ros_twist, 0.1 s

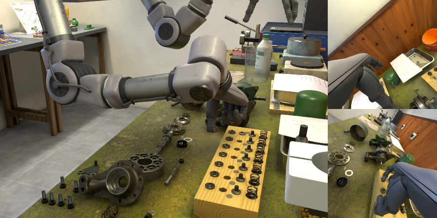R 482 -154 74, 0 -2 -100, 31 95 -2, 22, tips 16 21 109, 23 72 110, 5 44 74, -11 40 66, -27 38 59. L 549 72 321, 0 0 -100, -100 0 0, 96, tips 15 12 123, 26 -105 124, 5 -106 125, -16 -106 122, -40 -102 103. Base. Camera 620 -889 405, -34 87 -35, 93 37 0

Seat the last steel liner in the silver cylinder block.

right_twist: {linear: {x: 0.097, y: 0.096, z: -0.043}, angular: {x: 0.07, y: 0.05, z: 0.34}}
right_gripper: {position: 0.023}
right_thumb: {thumb_x: 0.000, thumb_y: 0.000, thumb_z: 0.000}
right_index: {index_x: 0.000, index_y: 0.000, index_z: 0.000}
right_middle: {middle_x: 0.000, middle_y: 0.000, middle_z: 0.000}
right_ring: {ring_x: 0.000, ring_y: 0.000, ring_z: 0.000}
right_little: {little_x: 0.000, little_y: 0.000, little_z: 0.000}
left_twist: {linear: {x: 0.000, y: 0.000, z: 0.000}, angular: {x: 0.00, y: 0.00, z: 0.00}}
left_gripper: {position: 0.096}
left_thumb: {thumb_x: 0.000, thumb_y: 0.000, thumb_z: 0.000}
left_index: {index_x: 0.000, index_y: 0.000, index_z: 0.000}
left_middle: {middle_x: 0.000, middle_y: 0.000, middle_z: 0.000}
left_ring: {ring_x: 0.000, ring_y: 0.000, ring_z: 0.000}
left_little: {little_x: 0.000, little_y: 0.000, little_z: 0.000}
cmd_vel: {linear: {x: 0.000, y: 0.000}, angular: {z: 0.00}}
